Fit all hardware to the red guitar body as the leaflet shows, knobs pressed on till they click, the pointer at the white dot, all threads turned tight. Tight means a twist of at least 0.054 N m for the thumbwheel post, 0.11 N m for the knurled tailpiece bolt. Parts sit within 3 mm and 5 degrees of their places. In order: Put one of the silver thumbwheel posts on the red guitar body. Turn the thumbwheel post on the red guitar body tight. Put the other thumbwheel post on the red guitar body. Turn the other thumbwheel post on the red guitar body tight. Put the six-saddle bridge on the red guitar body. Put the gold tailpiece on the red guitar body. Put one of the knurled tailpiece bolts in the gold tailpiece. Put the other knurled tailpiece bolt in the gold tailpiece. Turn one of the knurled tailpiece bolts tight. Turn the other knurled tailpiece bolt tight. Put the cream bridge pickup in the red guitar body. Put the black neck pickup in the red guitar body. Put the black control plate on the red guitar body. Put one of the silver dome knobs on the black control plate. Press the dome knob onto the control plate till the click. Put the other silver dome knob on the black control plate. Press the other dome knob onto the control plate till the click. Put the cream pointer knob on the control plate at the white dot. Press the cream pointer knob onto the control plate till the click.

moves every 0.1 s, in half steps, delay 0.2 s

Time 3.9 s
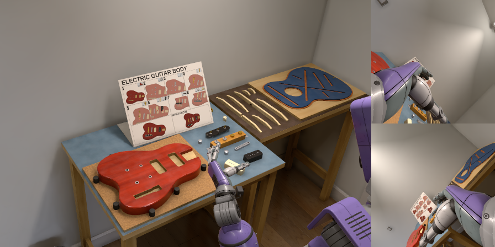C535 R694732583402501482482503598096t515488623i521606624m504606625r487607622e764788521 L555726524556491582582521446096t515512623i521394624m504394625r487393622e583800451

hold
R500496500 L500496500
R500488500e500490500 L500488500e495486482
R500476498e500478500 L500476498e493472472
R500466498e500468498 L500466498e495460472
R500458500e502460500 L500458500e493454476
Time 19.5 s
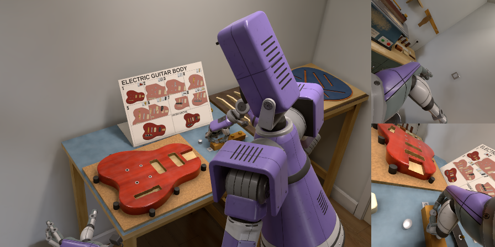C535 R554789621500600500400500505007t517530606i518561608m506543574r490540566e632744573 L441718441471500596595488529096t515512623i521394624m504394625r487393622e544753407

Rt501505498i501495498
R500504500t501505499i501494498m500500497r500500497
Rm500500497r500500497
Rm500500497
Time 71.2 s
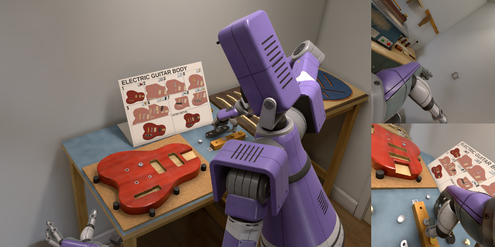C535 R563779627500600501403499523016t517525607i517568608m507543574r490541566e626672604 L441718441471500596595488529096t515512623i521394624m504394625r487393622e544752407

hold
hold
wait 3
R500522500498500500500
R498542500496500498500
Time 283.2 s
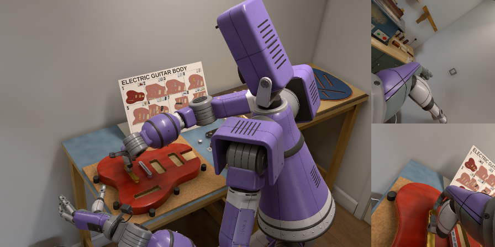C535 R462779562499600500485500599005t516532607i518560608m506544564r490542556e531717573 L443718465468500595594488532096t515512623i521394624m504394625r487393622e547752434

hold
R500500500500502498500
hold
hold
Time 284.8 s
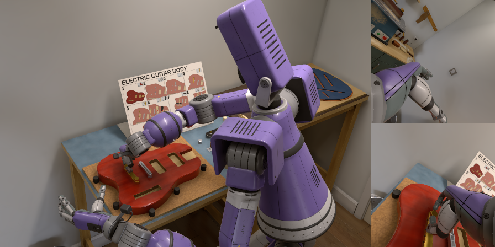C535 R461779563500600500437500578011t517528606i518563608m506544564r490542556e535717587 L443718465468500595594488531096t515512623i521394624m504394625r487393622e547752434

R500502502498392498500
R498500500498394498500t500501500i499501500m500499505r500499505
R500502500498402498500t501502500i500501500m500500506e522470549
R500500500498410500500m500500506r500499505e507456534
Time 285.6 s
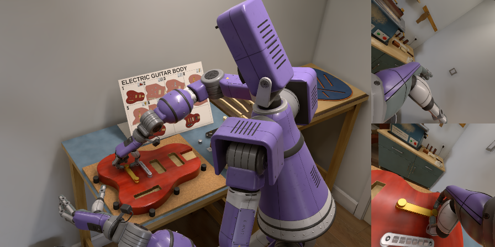C535 R461779563501600501411501454011t517529607i518565608m506544573r490540565e543706608 L443718465468500595594488531096t515512623i521394624m504394625r487393622e547752433

R498500500498434500500m500500501
R498500500500430500500
R500500498500430500500
R500500496500446500500
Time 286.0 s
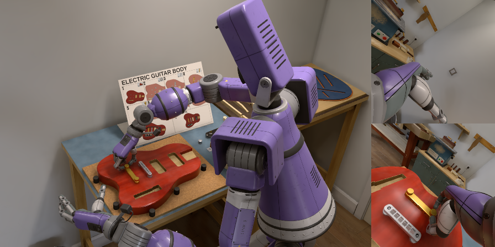C535 R460779563501600500439501420010t517529607i518565608m506544574r490540566e541711602 L443718465468500595594488532096t515512623i521394624m504394625r487393622e547752433

R500502496500462500500
R500500498500482500500
hold
R500500502
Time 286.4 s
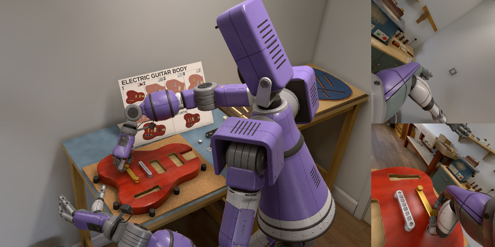C535 R461779562500600500465500406010t517529607i518565608m506544574r490540566e536712593 L443718465468500595594488531096t515512623i521394624m504394625r487393622e547752433

hold
Rt501503500i500497500
Rt500505500i500495500
hold
Rt500498500i500495500
R500500500500506500500t500499499i500499499
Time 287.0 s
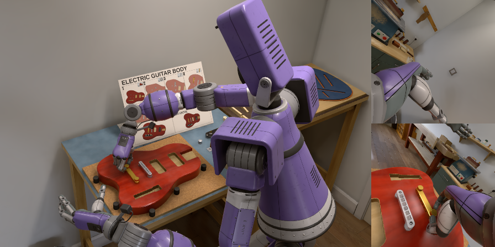C535 R461779562501600500465500406006t517532607i518562608m506544574r490540566e536712593 L443718465468500595594488531096t515512623i521394624m504394625r487393622e547752433

R498500500500526500500t501502498i501497498m500500499r500500499
R500500504502544500500t501506497i501496497m500500497r500500497
R502500504500558500500t501506497
R502500502500564502500t501506498i501494498m500500497r500500497e526476551
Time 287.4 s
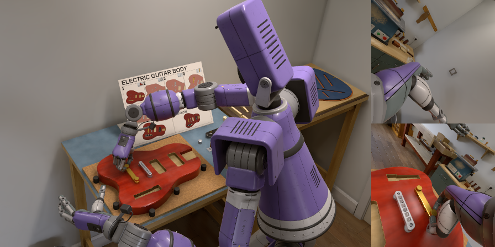C535 R460779562501600501449501414006t517531606i518561607m506544573r490540565e539712599 L443718465468500595594488531096t515512623i521394624m504394625r487393622e547752433

R502500500500566502500m500500497r500500497
R502500500500564500500m500500497e515484525
R502500500498562500500m500500497r500500497e517518513
R502500500498566500500m500500497r500501497e518536503
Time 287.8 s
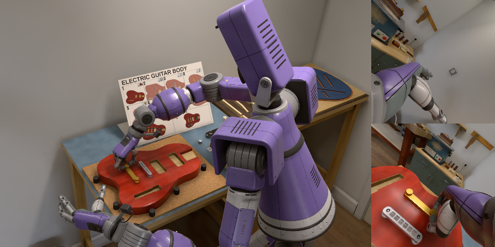C535 R461779563500600501415501448005t517532606i518560608m506544569r490540561e544707607 L443718465468499595594488531096t515512623i521394624m504394625r487393622e547752434

R502500500500576500500
R502500500502588500500m500500497r500501498
R502500500502596500500
R502500500500600500500m500500497r500501498
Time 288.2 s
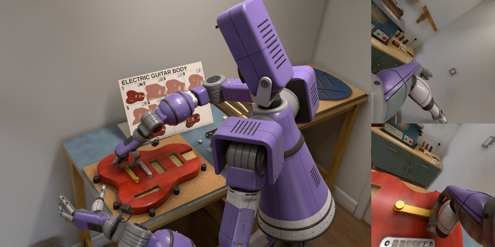C535 R461779563501600500400501501005t517532606i518561608m507544566r490541558e546715606 L443718465468500595594488531096t515512623i521394624m504394625r487393622e547752434

R500500498500606500500e465526428
R500500498502604500500
R500500498502604498500m500501499r500501499e456506404
R502500498502606498500e450484396
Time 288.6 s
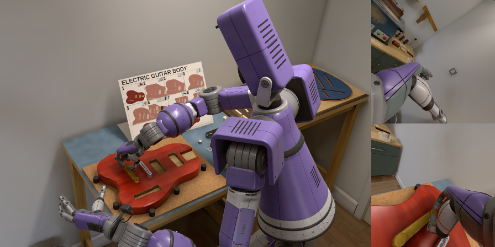C535 R462779563500600499422501562005t517532607i518560608m507544563r490542556e540721592 L443718465468500595594488531096t515512623i521394624m504394625r487393622e547752433

R502500498502592498500e454470404
R500500498502570498500
R500498500502542498500
R500500500500518498500
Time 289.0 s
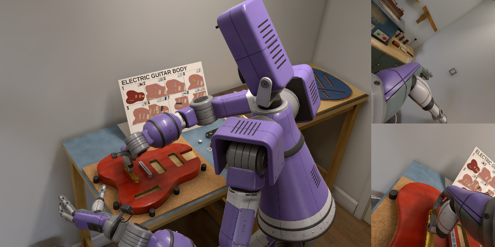C535 R462779562499600500481500598005t517532607i518560608m507545562r490543555e531717573 L443718465468500595594488532096t515512623i521394624m504394625r487393622e547752434

hold
hold
R500500500500500500500
hold
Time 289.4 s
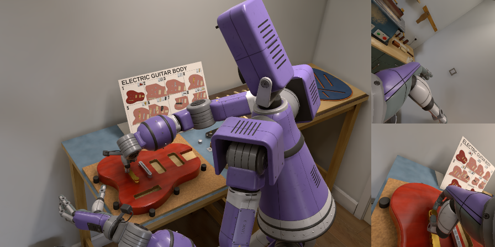C535 R462779562499600500494500600005t516532607i518560608m507545562r490543555e530717570 L443718465468500595594488531096t515512623i521394624m504394625r487393622e547752434

hold
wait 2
R500500500500500496500t501503498i500497498
R500500502500496496500t500501500i500499500
R500500502500478496500t500499500i500501500
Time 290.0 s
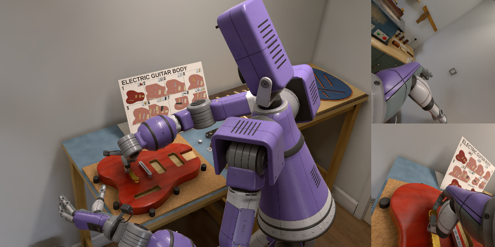C535 R462779562498600500493500600005t516532607i518560608m507545562r490543555e530717570 L443718465468500595594488531096t515512623i521394624m504394625r487393622e547752434

R500500502500454496500t500498500i500502500
R500500504498426498500t500497500i500502499
R500502504498406498500t500497501i500503500e532494603
R500502504500398498500t500497500i500502500
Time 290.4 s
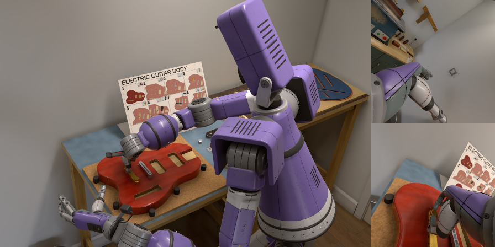C535 R461779562499600500461499592009t516530607i518562608m507545562r490543555e533718581 L443718465468499595594488531096t515512623i521394624m504394625r487393622e547752434

R500500502500396498500t500498499
R500500500498396498500t500500499e539476580
R500502502498396498500t501501500i500501500m500499505r500498504
R500500502498402498500m500498507r500499505
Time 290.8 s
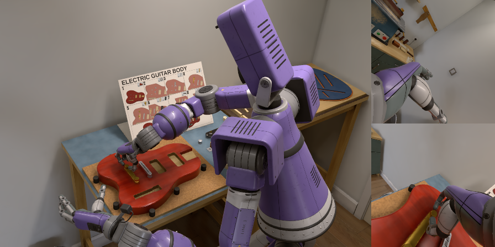C535 R461779563500600501407500538012t516527607i518564608m507545562r490543555e541714600 L443718465468499595594488531096t515512623i521394624m504394625r487393622e547752434

R500500500498408498500t501501500m500498508r500500506e507460532
R498500500498418500500m500500506r500499506
R496498504498428500500m500501505r500499505
R496498502498436500500r500498504
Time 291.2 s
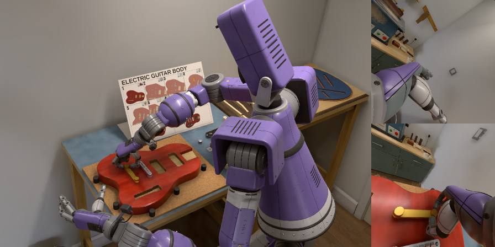C535 R461779562501600501404501471011t517528607i518565608m507543571r490542562e544707608 L443718465468500595594488531096t515512623i521394624m504394625r487393622e547752434

R496498500498438500500
R498500500500434500500
R496498498500430500500
R498500498498432500500
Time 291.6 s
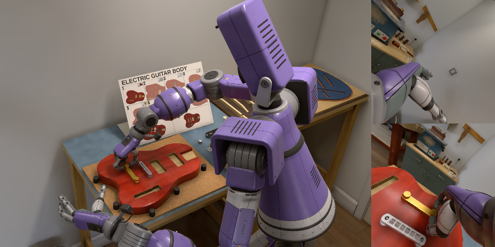C535 R461779563500600501429501429011t517528607i518565608m507544574r490540566e542709604 L443718465468500595594488532096t515512623i521394624m504394625r487393622e547752434

R500502498498446500500
R500502498500464500500
R500500498502482500500
hold
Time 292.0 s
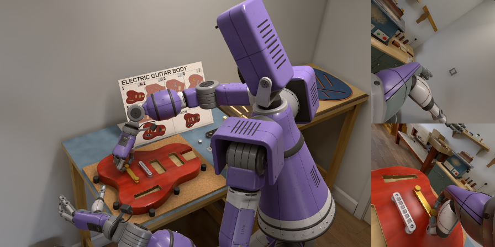C535 R460779562500600499461500408011t517528607i518565608m506544574r490540566e536712593 L443718465468500595594488532096t515512623i521394624m504394625r487393622e547752434

hold
R500500502i499499500
Rt500505500i500495500
R500500500500502500500
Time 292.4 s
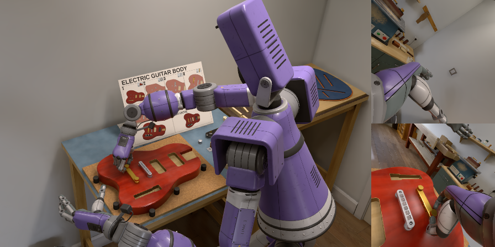C535 R460779562501600500465500406011t517528607i518565608m506544574r490540566e536712592 L443718465468500595594488531096t515512623i521394624m504394625r487393622e547752434

R500500500i501495500
R500500500500506500500t500498499i500499499
R500500500500524500500t501500498i501497498
R500502502500542500500t501503497i501495497m500500497r500500498
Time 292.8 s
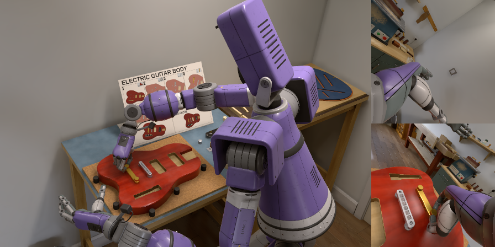C535 R460779562501600500463500407006t517531607i518561609m507544574r490540566e536712593 L443718465468500595594488531096t515512623i521394624m504394625r487393622e547752434

R500500504500554500500t501506497i501495497r500500497
R500498504500562502500t501505498m500500497e526476551
R502500502500568502500t501505499i501494498m500500497r500500497
R502500500500566500500m500500497r500500497e515482529
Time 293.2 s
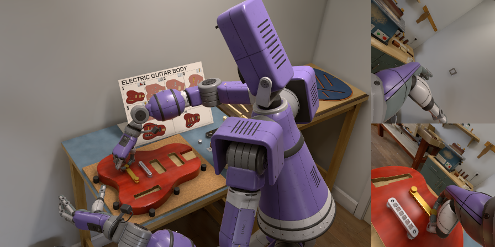C535 R460779563500600501427501432005t518532606i518561607m507544571r490540563e542710604 L443718465468499595594488531096t515512623i521394624m504394625r487393622e547752434

R502500500498564500500t500505498m500500497e517514515
R502500500498566500500m500500497r500500497e520534505
R502500500500574500500
R502500500500586500500m500500497r500501497
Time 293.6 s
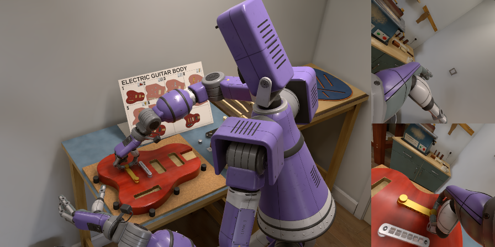C535 R461779563501600500403501474005t517532606i519561608m507544567r490540559e546711608 L443718465468500595594488531096t515512623i521394624m504394625r487393622e547752434

R502500500500596500500
R502500500502600500500
R500500500502606500500m500501498r500501499e465524428
R500500500502606500500
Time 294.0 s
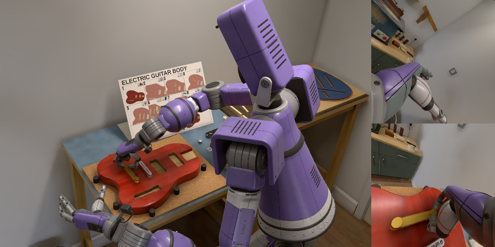C535 R462779563500600499411500545005t517532606i519560608m507544564r490541557e544718600 L443718465468500595594488531096t515512623i521394624m504394625r487393622e547752434

R500500500502602498500e458508406
R502502498500606498500t502505497r500501499e450488398
R502500498500594498500e454470404
R500500500502572498500
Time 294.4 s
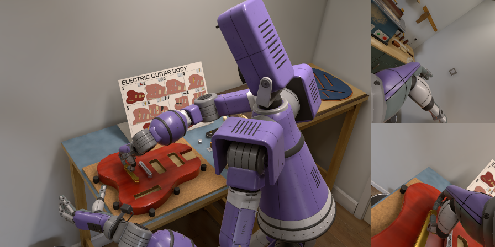C535 R462779563499600499459500591005t517532606i519560608m507545563r490542556e535720582 L443718465468500595594488532096t515512623i521394624m504394625r487393622e547752434

R500500500502546498500
hold
R500500500500506496500
hold
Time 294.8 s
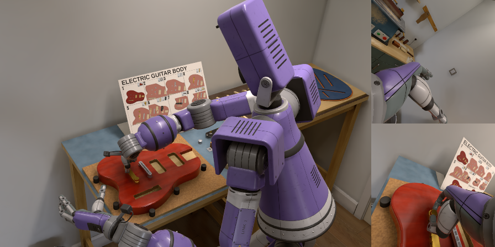C535 R462779562499600501493499600005t517532606i519560608m507545563r490543556e530717570 L443718465468500595594488531096t515512623i521394624m504394625r487393622e547752434

hold
hold
R500500500500500500500
hold
hold
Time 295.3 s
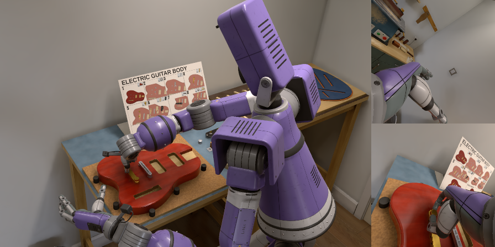C535 R462779562499600501494499600005t517532606i519560608m507545563r490543556e530716569 L443718465468499595594488531096t515512623i521394624m504394625r487393622e547752434

hold
R500500502498500496500t501503499i500496498
R500500502498496496500t500501500i500499500
R500500502498478498500t500499500i500501500
R500500502498454498500t500498500i500502500
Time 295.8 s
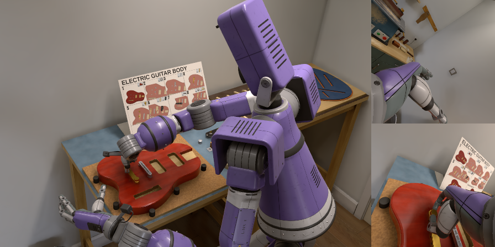C535 R462779562499600501493499600006t517532607i518560608m507545563r490543556e530716570 L443718465468499595594488531096t515512623i521394624m504394625r487393622e547752434

R500502504500426496500t500498499i500502499
R500502504500406496500t500497500i500503500e530494599
R502502504498396498500t500497500
R502502502498394498500t500498499
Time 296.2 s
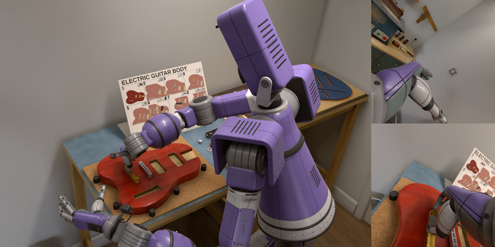C535 R461779562499600501452499588009t517529607i518563608m507545563r490543556e535717586 L443718465468500595594488531096t515512623i521394624m504394625r487393622e547752434

R502502502498394498500t500499499e539476582
R500502500500394496500t500501500i499501500m500499504r500499503
R500500500498402498500m500500506r500499505
R500500500498410498500i500501499m500500506r500499505e509462532
